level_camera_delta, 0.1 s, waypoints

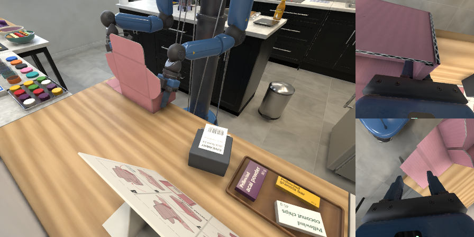R -315 423 887, 11 95 -28, 33 -30 -90, 62. L -65 468 606, -29 89 -35, 77 0 -64, 14. Base. Camera 1293, 1 68 74, 100 -2 0

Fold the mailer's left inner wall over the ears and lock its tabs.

R495508513500490500500 L500504499499500501498 B500500500
